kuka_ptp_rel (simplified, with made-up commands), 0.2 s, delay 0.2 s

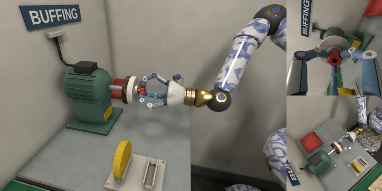R joints 50 58 59 127 -6 -71 147, 666 0 161, 100 0 0, 0 21 -98, 34, tips 0 -24 132, 22 13 132, -22 13 132. Torso joints 449. Base. Camera 539 464 427, 21 -83 -51, -97 -25 0

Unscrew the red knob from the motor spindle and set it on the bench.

PTP_REL {A1 -5.06, A2 -5.77, A3 -6.87, A4 0.11, A5 0.82, A6 -0.71, A7 -12.66}
GRIP(17.3)
SET_thumb({thumb_x 0.0, thumb_y 1.1, thumb_z -1.3})
SET_index({index_x -1.1, index_y -0.5, index_z -1.1})
SET_middle({middle_x 1.1, middle_y -0.5, middle_z -1.2})
